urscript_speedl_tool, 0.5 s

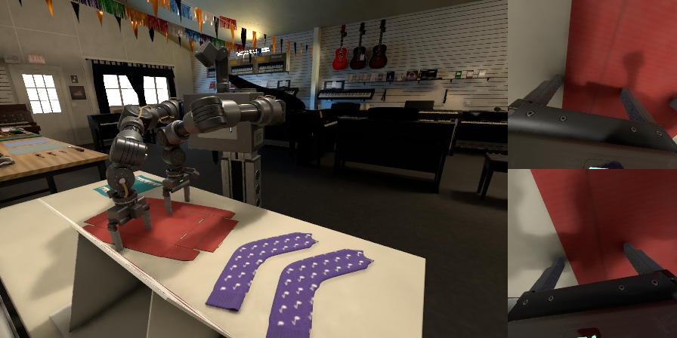R -401 437 677, 1 100 4, 34 -4 94, 110. L -322 435 896, -1 100 -4, -34 -4 -94, 109. Base. Camera 1254, -1 30 95, 100 2 0

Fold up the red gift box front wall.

speedl(in_tool([0.005, 0.010, 0.006, 0.02, 0.00, 0.00]), a=5) # right
rq_move(0) # right
speedl(in_tool([0.001, -0.001, 0.006, 0.02, 0.00, 0.00]), a=5) # left
rq_move(2) # left
set_base([0.000, 0.000, 0.000])
